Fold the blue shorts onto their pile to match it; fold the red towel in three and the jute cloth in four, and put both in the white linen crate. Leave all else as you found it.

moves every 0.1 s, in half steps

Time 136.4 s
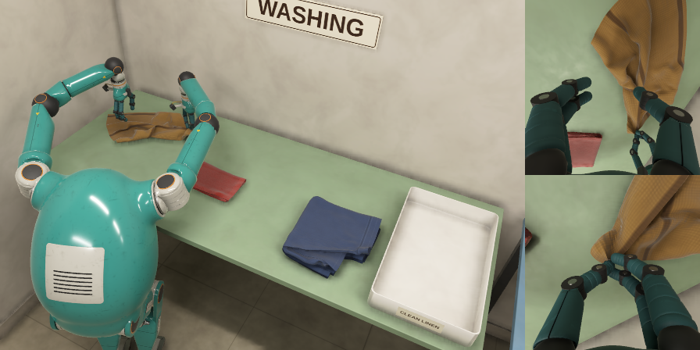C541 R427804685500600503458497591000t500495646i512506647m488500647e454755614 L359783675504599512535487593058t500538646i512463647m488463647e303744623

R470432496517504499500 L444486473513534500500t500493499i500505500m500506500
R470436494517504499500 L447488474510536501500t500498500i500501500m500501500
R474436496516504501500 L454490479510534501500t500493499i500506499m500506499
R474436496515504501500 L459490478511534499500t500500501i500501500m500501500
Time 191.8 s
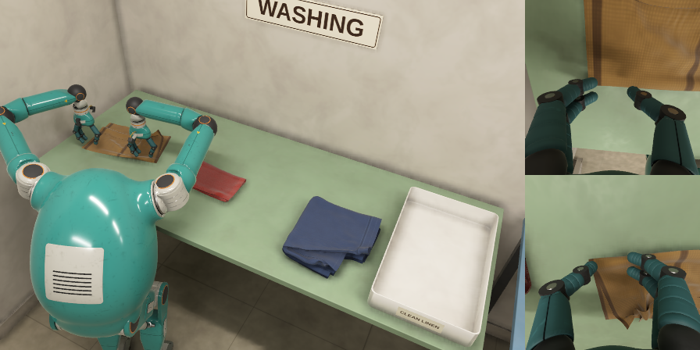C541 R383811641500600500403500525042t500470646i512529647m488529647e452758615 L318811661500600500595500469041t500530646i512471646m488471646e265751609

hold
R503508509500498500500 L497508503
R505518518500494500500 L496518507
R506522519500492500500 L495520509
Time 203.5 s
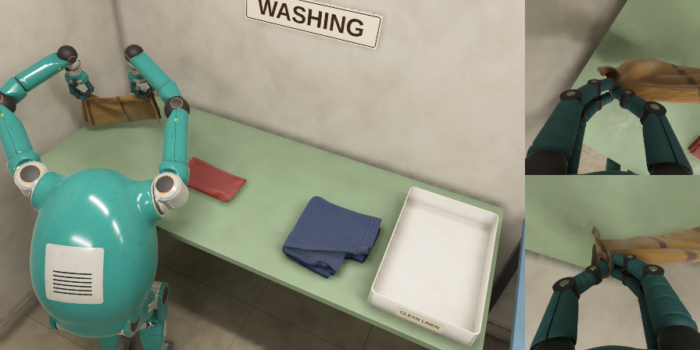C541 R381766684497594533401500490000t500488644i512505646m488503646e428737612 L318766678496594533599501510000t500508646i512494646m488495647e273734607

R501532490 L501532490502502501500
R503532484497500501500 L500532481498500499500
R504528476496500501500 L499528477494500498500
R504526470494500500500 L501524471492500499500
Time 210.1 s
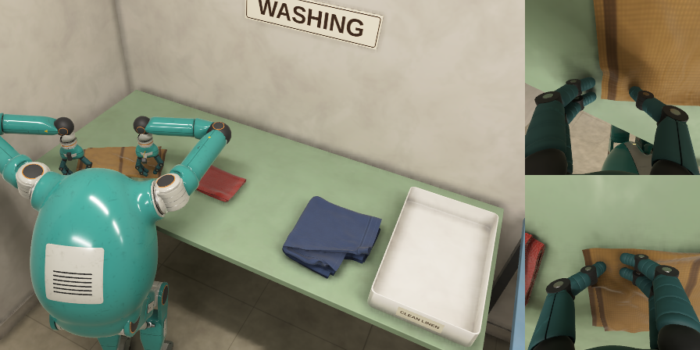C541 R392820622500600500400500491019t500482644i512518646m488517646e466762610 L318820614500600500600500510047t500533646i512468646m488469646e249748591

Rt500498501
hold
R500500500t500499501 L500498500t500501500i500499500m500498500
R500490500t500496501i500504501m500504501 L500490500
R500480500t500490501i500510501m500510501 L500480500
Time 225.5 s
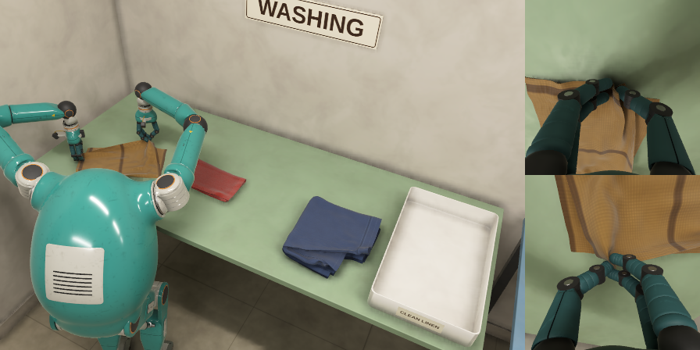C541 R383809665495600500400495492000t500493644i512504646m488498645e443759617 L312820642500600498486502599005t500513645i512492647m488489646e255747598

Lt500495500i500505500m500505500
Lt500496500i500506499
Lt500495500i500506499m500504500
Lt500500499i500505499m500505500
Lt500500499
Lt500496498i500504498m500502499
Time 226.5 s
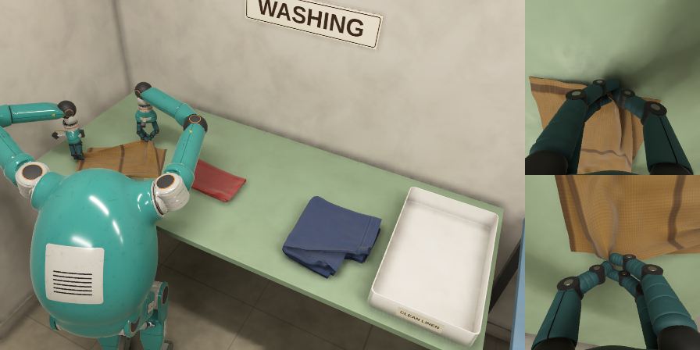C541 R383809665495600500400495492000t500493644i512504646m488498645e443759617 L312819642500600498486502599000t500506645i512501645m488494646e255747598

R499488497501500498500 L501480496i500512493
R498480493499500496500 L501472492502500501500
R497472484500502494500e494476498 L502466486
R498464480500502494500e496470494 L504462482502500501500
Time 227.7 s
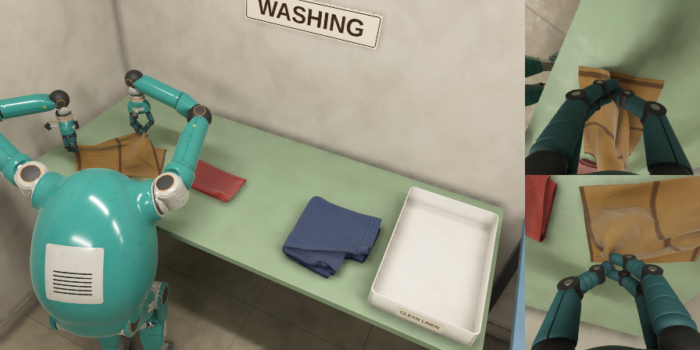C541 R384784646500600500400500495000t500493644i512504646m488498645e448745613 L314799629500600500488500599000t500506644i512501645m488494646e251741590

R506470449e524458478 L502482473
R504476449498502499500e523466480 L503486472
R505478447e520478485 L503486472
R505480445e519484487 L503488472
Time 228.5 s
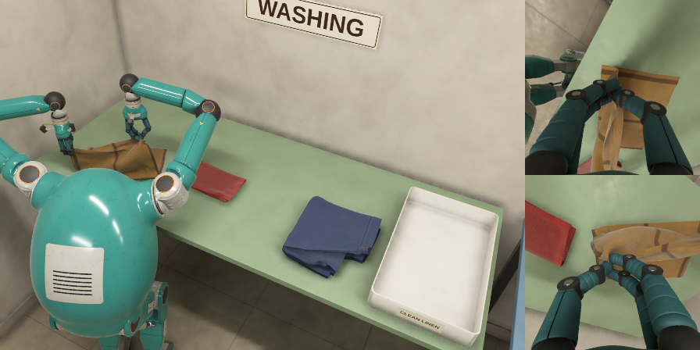C541 R386775622500600501400500497000t500493644i512504646m488498645e457735607 L316794617500600500490500599000t500506644i512501645m488494646e249739585

R504492436 L504496468
R504496438498502499500 L502496469
R502498461 L501498479498502499500
R502498486
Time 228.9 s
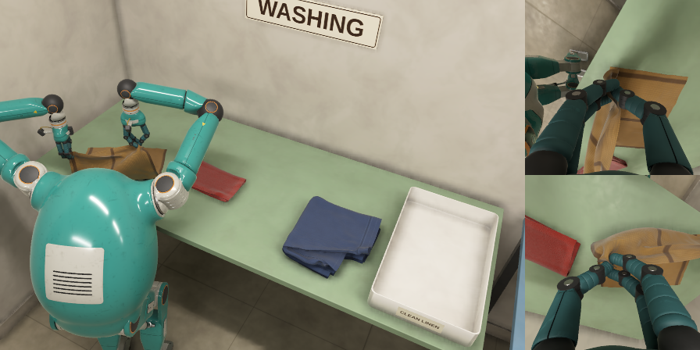C541 R387775611500600500400500498000t500493644i512504646m488498645e459733605 L316793611500600500490500600000t500506644i512501645m488494646e248739583

R501500498
hold
hold
hold
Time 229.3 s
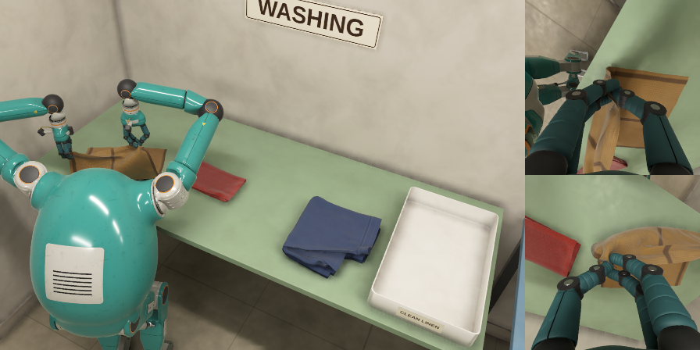C541 R387774611500600500400500498000t500493644i512504646m488498645e459733605 L316793611500600499490501600000t500506644i512501645m488494646e248740583

hold
hold
hold
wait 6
R501502530e500500500 L501500517
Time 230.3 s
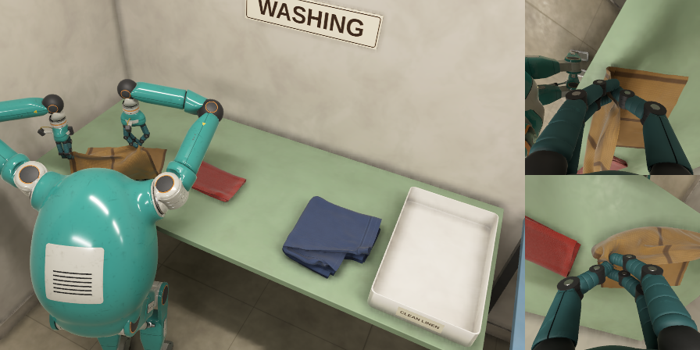C541 R387775611500600500400500497000t500493644i512504646m488498645e459733605 L316793611500600499490501600000t500506644i512501645m488494646e248740583

R502504558 L500502534
R501508568 L500506540502502501500
R502512566500502500500 L500508538
R503514560 L499510535500502500500
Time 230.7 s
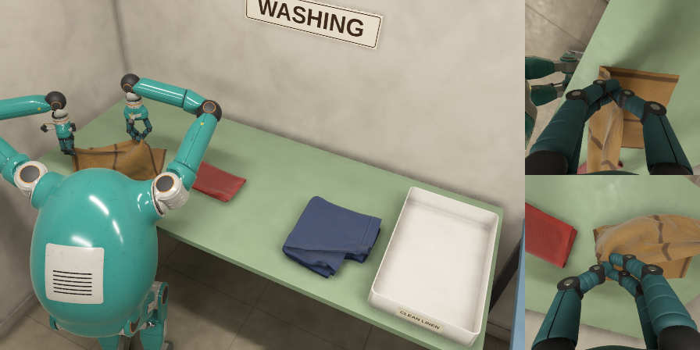C541 R387776625500600499400500498000t500493644i512504646m488498645e457736607 L316794619500600500491500600000t500506644i512501645m488494646e250740586

R503518556 L499510535500502500500
R503520556 L499510535
R503520554502502501500 L500512534
R503524549e491510508 L500514532502502501500
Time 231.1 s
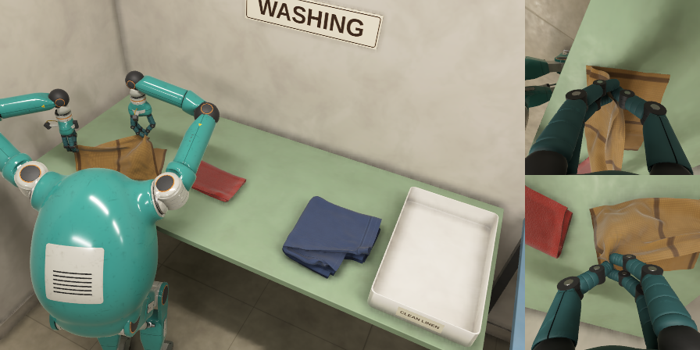C541 R388780637500600499400500499000t500493644i512504646m488498645e455740609 L316797627500600500492500600000t500506644i512501645m488494646e251740590

R501528547 L502516532
R504534546 L501520534
R504540546 L500524534500502500500
R503544543500502500500 L500526532e510502514
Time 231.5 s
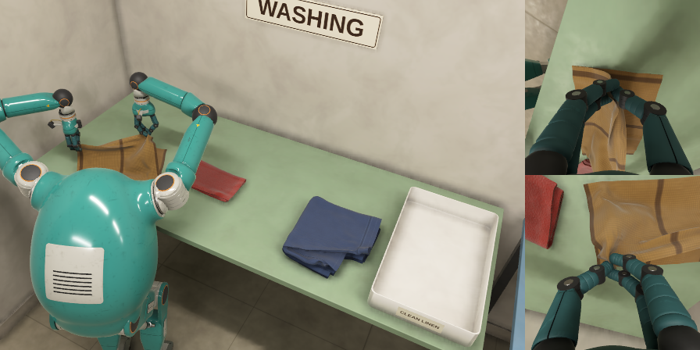C541 R389788647500600500400500499000t500493644i512504646m488498645e452744612 L316801634499600500494500600000t500506644i512501645m488494646e254742593

R502546539 L501526528e511498512
R503546537 L500526525500502500500e510504514
R503546535 L500524525
R501542528502502501500 L499524521
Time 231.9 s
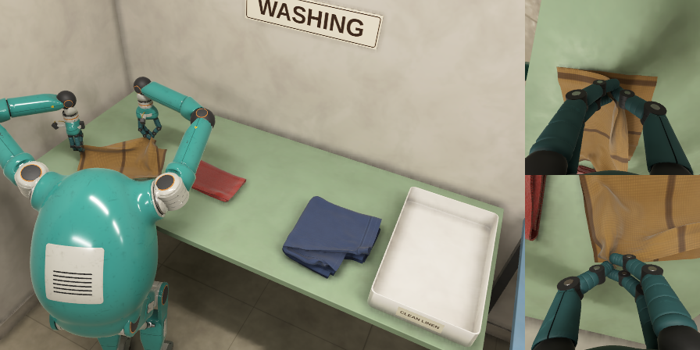C541 R389798655500600499400500500000t500493644i512504646m488498645e450750614 L316807640499600499495501600000t500506644i512501645m488494646e256742597

R501538523 L501522517
R501534521 L501518515
R502534520 L500516513
R501532517 L500516513501502498500
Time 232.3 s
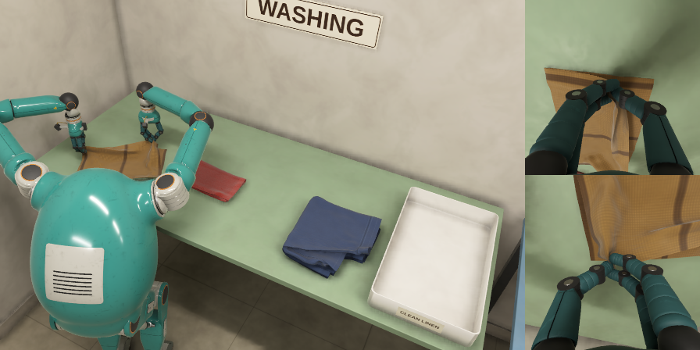C541 R389806660500600500400500501000t500493644i512504646m488498645e449754615 L316811643499600500495500600000t500506644i512501645m488494646e257744599

R499532515e492510504 L501516511
R500530513 L499516508
R501526509 L500512506
R501516504 L501506503
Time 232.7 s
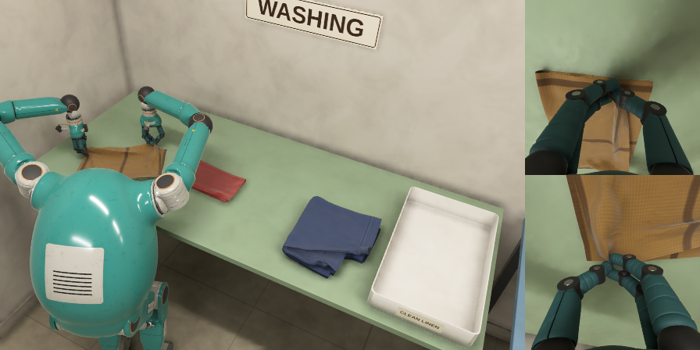C541 R390813663500600500400500501000t500493644i512504646m488498645e448757616 L316814645500600500496500600000t500506644i512501645m488494646e258745600

hold
L500500500
hold
hold
R500506500 L500506500
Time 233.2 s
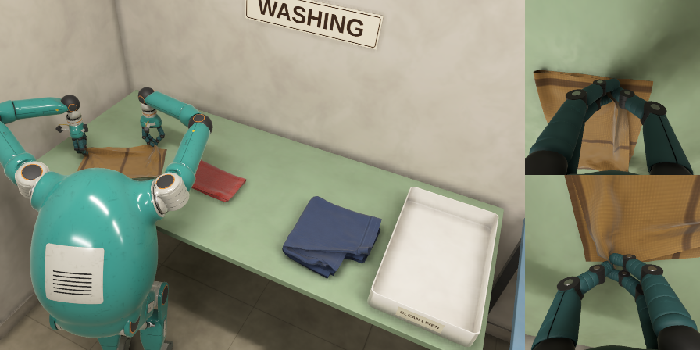C541 R389813663500600500400500501000t500493644i512504646m488498645e448757616 L316814646500600500496500600000t500506644i512501645m488494646e258745600

R500512500 L500510500
R500516500 L499510502
R502516501500502500500 L499510502
R502514501 L499510502
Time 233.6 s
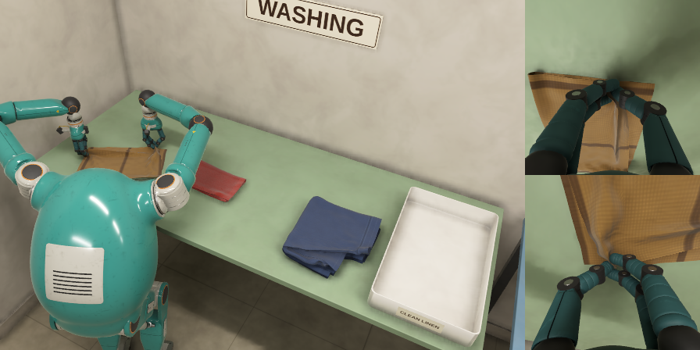C541 R390816663500600500400500502000t500493644i512504646m488498645e448759616 L316816646500600500496500600000t500506644i512501645m488494646e258746601

R502514501 L500510500
R500514500 L500512500
R500514500 L499512502
R502510501
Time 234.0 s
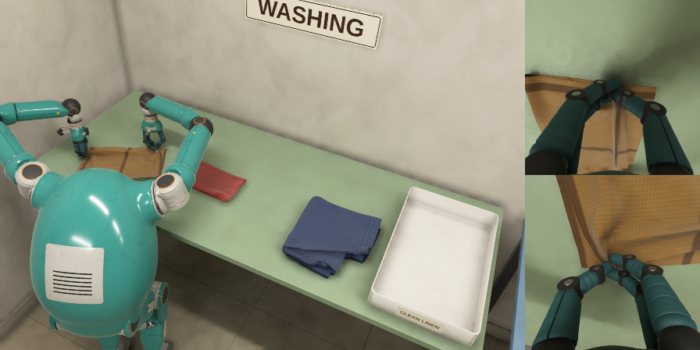C541 R390820663500600500400500502000t500493644i512504646m488498645e448761616 L316819646500600500496500600000t500506644i512501645m488494646e258747601

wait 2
R500500500
Lt500484491i500511494
R502500501t500507495i500495496m500499498 L499502502t500495496i500500498m500503497
R506500500t500490500i500512500m500517502 L499502504t500515501i500481502m500484501
R508500501t500478501i500523500m500528502 L500500506t500524501i500470501m500473501
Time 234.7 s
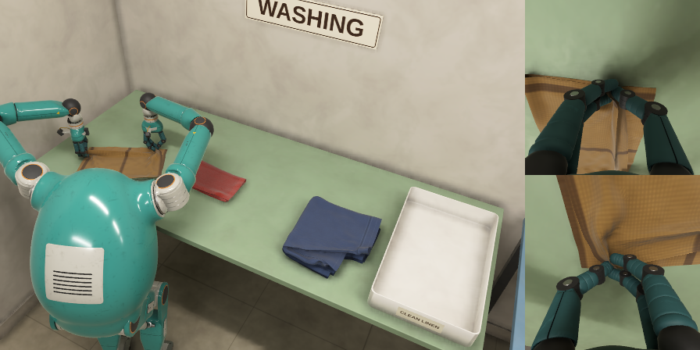C541 R390820663500600500400500502000t500492643i512506646m488501645e449761616 L316819646500600500496500600000t500507644i512498645m488492645e258747601

R506500500t500476502i500525501m500524502 L500500506t500531502i500473502m500470501
R506500500t500484502i500518501m500520501 L500500506i500476500m500480500
R506500500i500508500m500510500 L500500506t500511500i500486500m500491500
R506500500 L500500506
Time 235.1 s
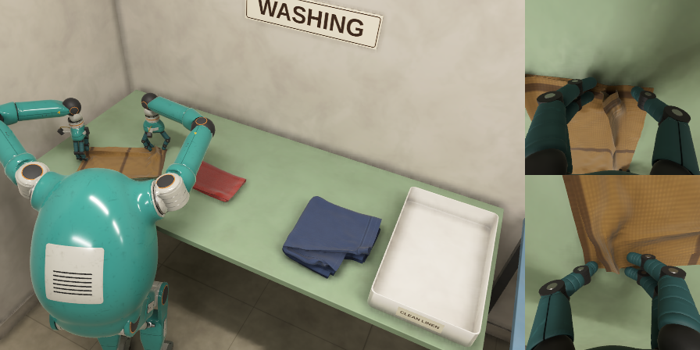C541 R392820663500600500400500502039t500470646i512528647m488525647e450761616 L316819648500600500496500600051t500536646i512470647m488465646e259747602

R506500500 L500500506
R506500500 L500500506
R506500500 L500500506
R506500500 L500500506
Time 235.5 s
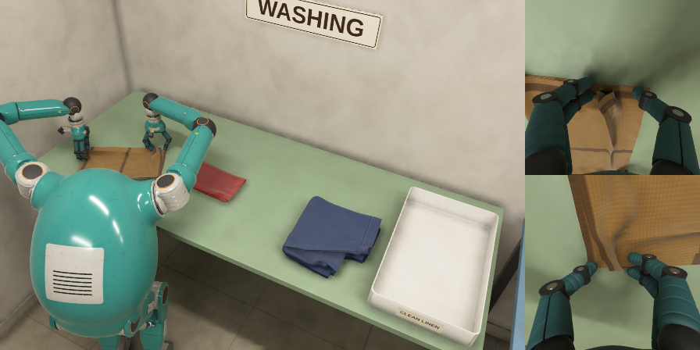C541 R393820663500600500400500502042t500470646i512529647m488529647e451761616 L316819649500600500496500600056t500537646i512464647m488464647e259747602

R506500500 L500500506
R506500500 L500500506
R504500499 L500500506
R504500499 L500500506
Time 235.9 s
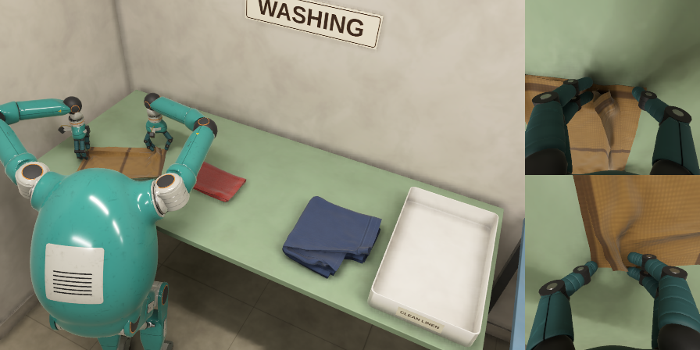C541 R395820663500600500400500502042t500470646i512529647m488529647e452761616 L315819651500600500496500600056t500537646i512464647m488464647e260747603

L500500506
L500500506
L500500506
L499500508
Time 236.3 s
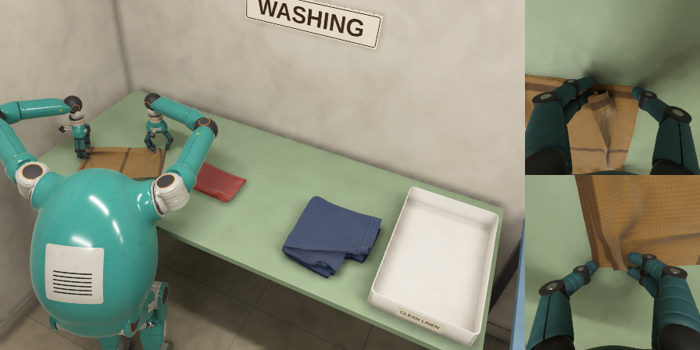C541 R395820663500600500400500502042t500470646i512529647m488529647e453761615 L315819652500600500496500600056t500537646i512464647m488464647e261748604

L500500506
hold
hold
hold
R500480500t500497500i500504500m500504500 L499482502
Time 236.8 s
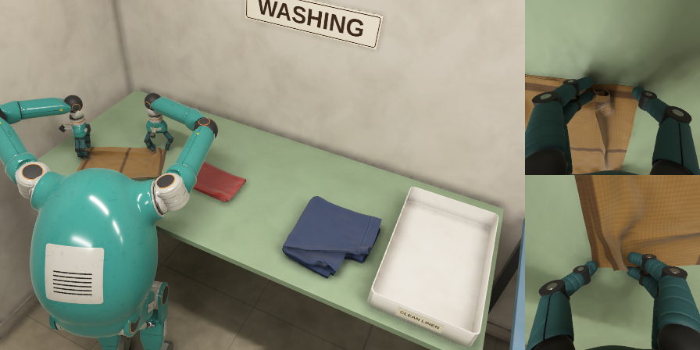C541 R395820663500600500400500502042t500470646i512529647m488529647e452761615 L315819653500600500496500600056t500537646i512464647m488464647e261748604

R500462500t500495500i500505500m500505500 L499462502t500495499i500504499m500504499
R500458500 L500458500t500498500i500502500m500502500e501478492
R501466498 L500464500499502502500t500493499i500505499m500505499
R500474500e498482499 L500472500499506502500t500501500i500500501m500500501
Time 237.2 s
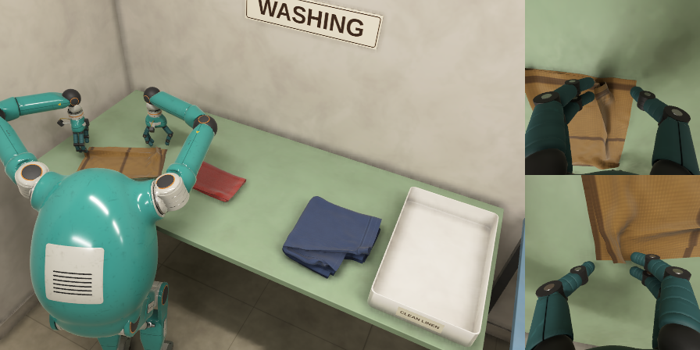C541 R395812663500600500400500502051t500465646i512534647m488533647e452757615 L315811653500600500496500600050t500534645i512467646m488467646e261744603

R498480499e499484496 L502482501500512500500m500499500
R498486493500498500500e501490498 L504488499500522500500
R496492486e503494499 L509490499500532500500i500499500
R495492477 L515490501500536500500
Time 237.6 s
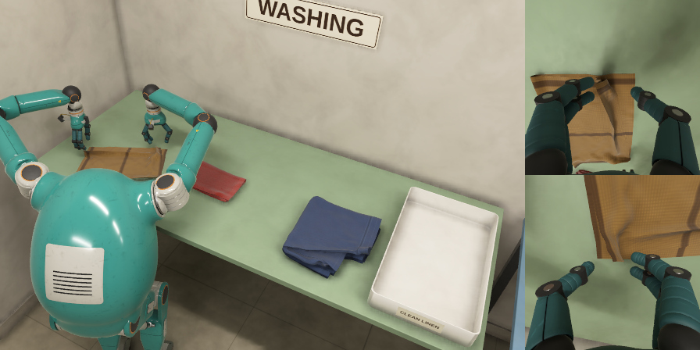C541 R395809662500600500400500501052t500465646i512534647m488533647e452755615 L316808653500600500509501600052t500535645i512466647m488466646e262744603

R492492472 L518492502500536500500
R492494466 L523494501500536500500
R490494461498498499500 L525494500500538500500
R487494458 L529496501500538500500
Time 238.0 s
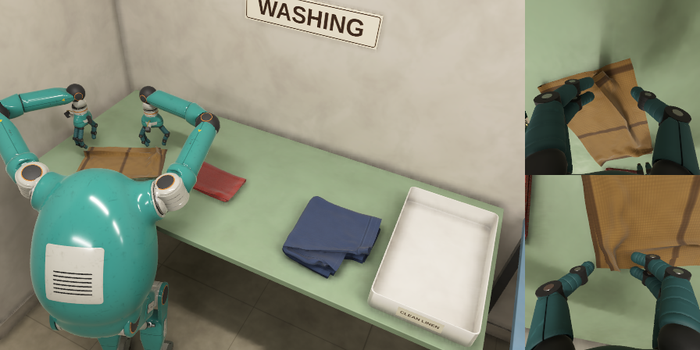C541 R393807654500600500400500500052t500465646i512534647m488533647e455754613 L321806653499600500540501592052t500535645i512466647m488466646e265744606

R485496455 L532496500501536498500
R486496453 L532496500501536498500
R484496453499498502500e508490494 L534498500500536500500e522496516
R481498454 L535498501500536500500e524496516
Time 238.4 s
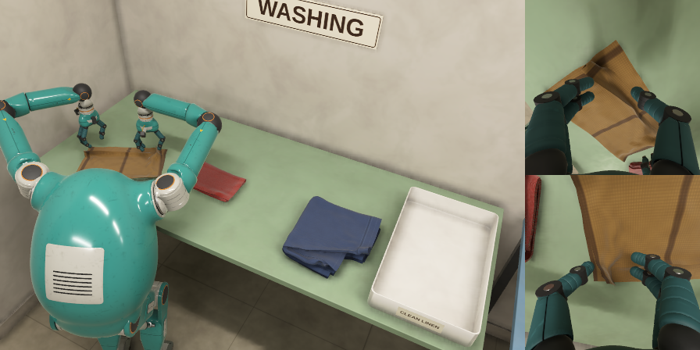C541 R389806644500600500400500500052t500465646i512534647m488533647e457752613 L328805653500600499563501577052t500535645i512466647m488466646e269744609

R481500454 L535498501500536500500e525494514
R477500455 L533500502500536500500
R474498458500498500500 L535500503501536498500
R467500460 L537502502501536498500
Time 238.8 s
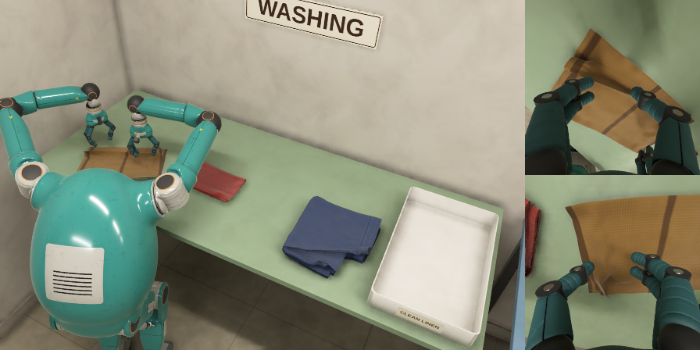C541 R384806634500600500400500499052t500465646i512534647m488533647e456751613 L336805654500600499582500557052t500535645i512466647m488466646e274743613

R460502462 L539502502500536500500
R453502464 L543502504502536501500
R447502464 L546504502503536499500
R440502464500498500500 L547504503501536498500
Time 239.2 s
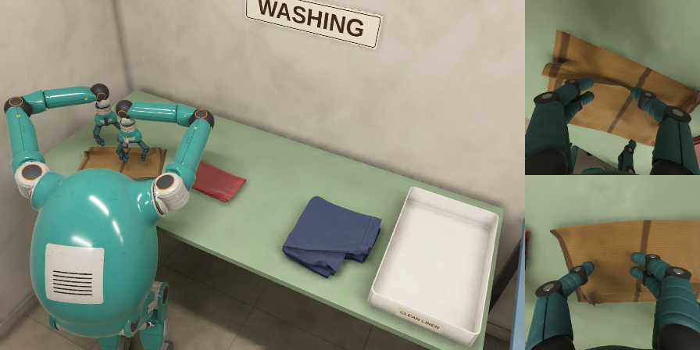C541 R374806626500600500400500498052t500465646i512534647m488533647e448751615 L345806655500600500595500532052t500535645i512466647m488466646e281744617

R435502462e438488509 L547504503500536500500
R432502463 L552506502500536500500
R436504464 L550506502500534500500
R461504479 L529504501500520500500
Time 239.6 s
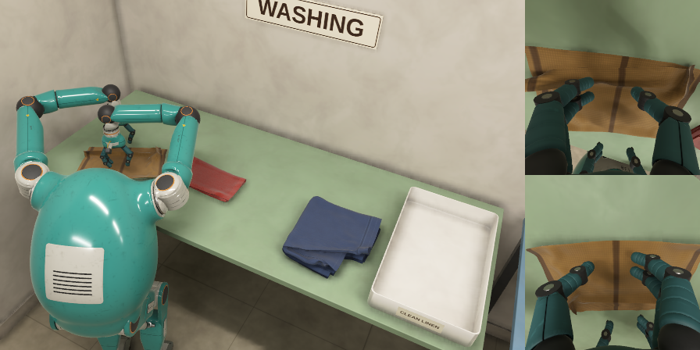C541 R360807617500600500400500497052t500465646i512534647m488533647e435749616 L356807655500600500600500506052t500535645i512466647m488466646e291746621

R487500494
hold
L500500500
R499502496t500497500i500503500m500504500 L501502498t500503500i500497500m500497500
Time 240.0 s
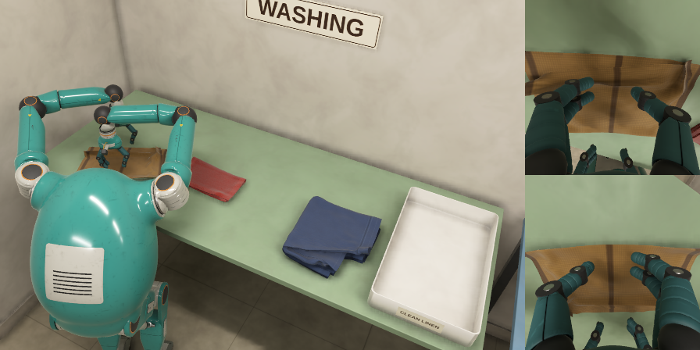C541 R358807616500600500400500498052t500465646i512534647m488533647e433749616 L357807655500600500600500503052t500535645i512466647m488466646e291746621

R500512481 L500514481
R501522465m500503500 L499526464
R500524460 L500530462
R500522466 L500526468e492500498
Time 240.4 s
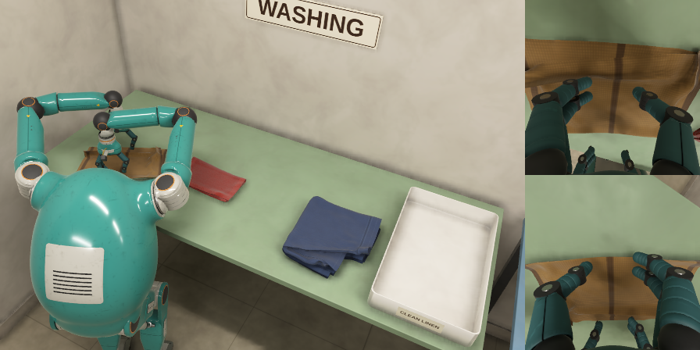C541 R358810611500600500400500497057t500462646i512536647m488537647e433750617 L357811650500600500600500503057t500538645i512464647m488463646e289748621

R501516477 L501524477500502500500
R501512485 L501522484
R499510489 L499522489
R500508494 L498518493
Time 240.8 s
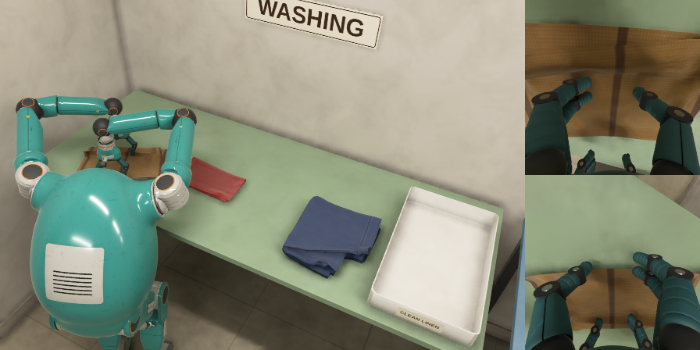C541 R358813606500600500400500498057t500462646i512536646m488537647e433752617 L357817646500600500600500502057t500538645i512463647m488463646e288748621

R501506498 L499512497
R501504503 L501506503
R499502508 L501504509
R499502515 L501502515
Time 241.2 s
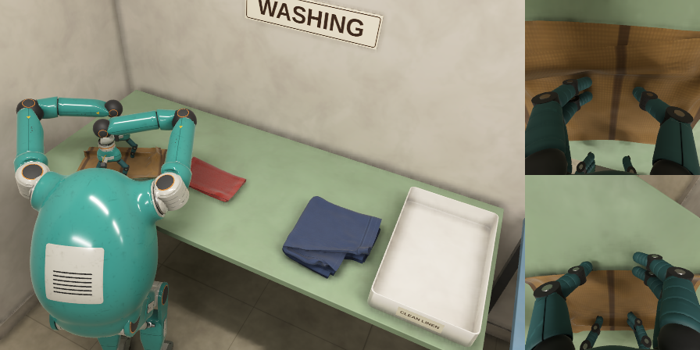C541 R359814607500600500400500498057t500462646i512536646m488537647e433752617 L357818646500600500600500502057t500538645i512463647m488463646e288749621

R498502518 L499500521
R499502521 L498500525
R499502521e498498499 L498502525
R499502521e498498499 L501502523
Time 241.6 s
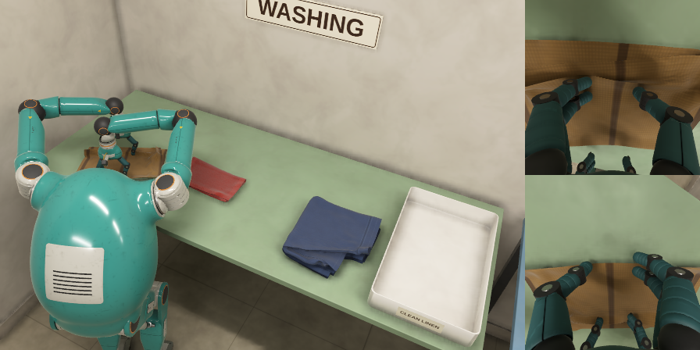C541 R358815611500600500400500498057t500462646i512536646m488537647e433753617 L357818651500600500600500502057t500538645i512463647m488463646e290750622

R500504519 L501500521
R500506519 L499500521
R498504518 L499500521
R499506516 L500500519
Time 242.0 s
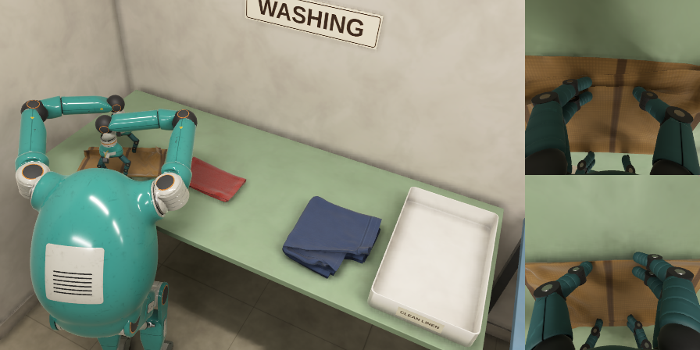C541 R358816615500600500400500498057t500462646i512536646m488537647e433754617 L357819656500600500600500502057t500538645i512463647m488463646e291751623

R499508516 L500500519
R499508516 L500500519
R501504511 L500500513
hold
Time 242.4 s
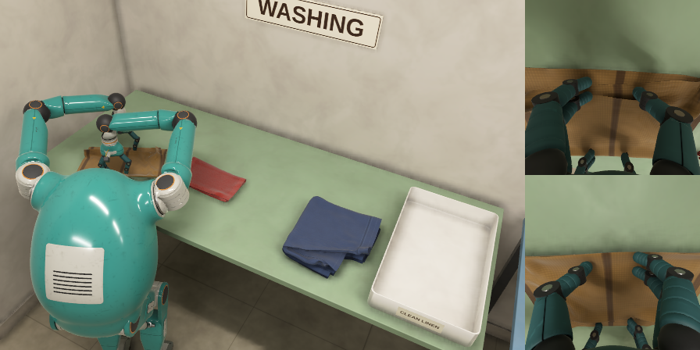C541 R358817618500600500400500498057t500462646i512536646m488537647e433755618 L357819659500600500600500502057t500538645i512463647m488463646e293752623

hold
hold
R500482500t500505500i500495500m500495500 L500484500t500495500i500505500m500505500
R500464500 L500466500
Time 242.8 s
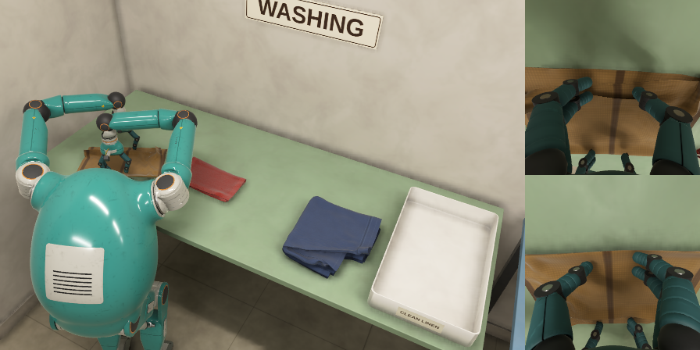C541 R358816618500600500400500498056t500463646i512536647m488536647e433754618 L357817659500600500600500502056t500537645i512464647m488464646e293752623

R498462499t500506500i500495500m500495500 L500462500i500505500
R503472499t500502500i500499500m500499500 L497468497t500495500i500505500m500505500
R521480501t500506498i500496499m500495499 L479472487t500498500i500502500m500502500
R542484501t500502500i500497500m500497500e540484494 L456474473t500491499i500507499m500507499e452478478
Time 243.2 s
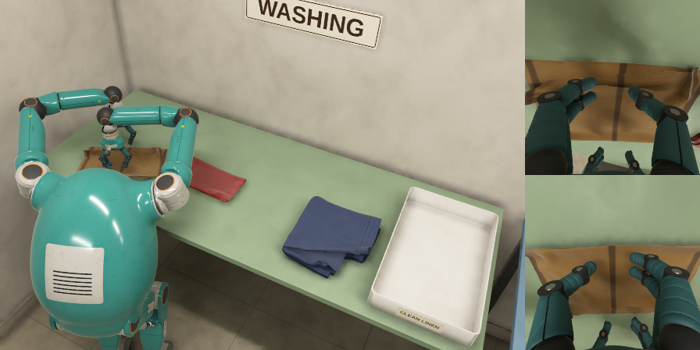C541 R360809619500600500400500497046t500468646i512532646m488532647e435751617 L355810658500600500600500502045t500532645i512470647m488469646e291748621

R565488502t500507498i500495499m500495499 L433476455t500498500i500503500m500502500e427476466
R579490503t500500501i500499500m500499500 L419480440t500491498i500508498m500507499
R579494503t500499500 L421486432t500503501i500498501m500499501
R571496502i500501501 L432490431t500503501
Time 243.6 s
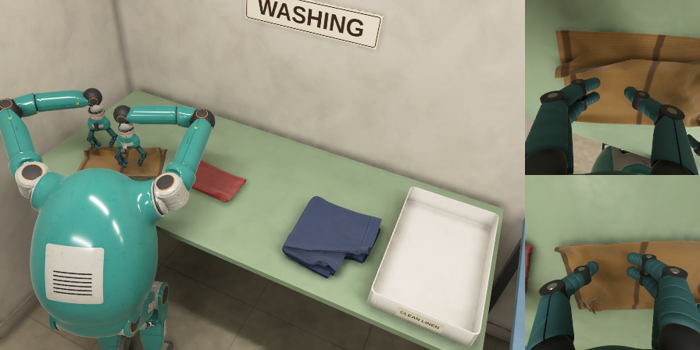C541 R377807619499600500400499498040t500471645i512529646m488528646e450750614 L338805644500600501600500502036t500527645i512474646m488473646e273744612

R561502501 L444498433i500496501
R550504502 L454504434
R544510502e537502485 L461512434
R537514502e532500485 L461518434
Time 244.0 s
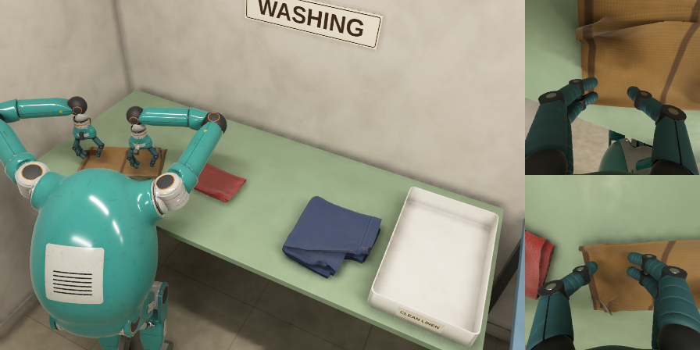C541 R388808620500600500400500498042t500470645i512529647m488528646e462751610 L328807629500600500600500502041t500530646i512471647m488471647e260744602

R534516500 L462524435
R529518501 L467526441
R516514501 L480516464
L494506487
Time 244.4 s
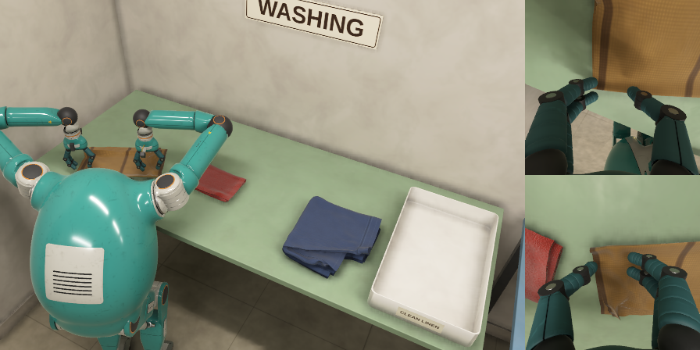C541 R393811620500600500400500497042t500470645i512529647m488528646e467752608 L322811619500600500600500502041t500530646i512471647m488471647e253746594

hold
hold
R499512502 L500512500500502500500
R499524504 L499524497500504500500
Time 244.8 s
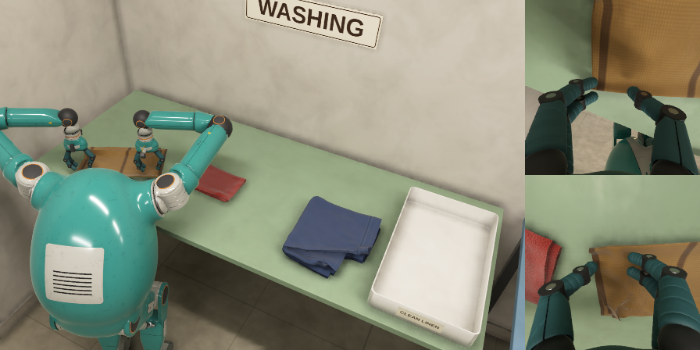C541 R393813620500600500400500498042t500470645i512529647m488528646e467753608 L322813619500600500600500501041t500530646i512471647m488471647e253746594

R499528504 L499526497500506500500
R499522504 L501522498500506500500e501500503
R500518500 L500516500
R500514500 L500512500
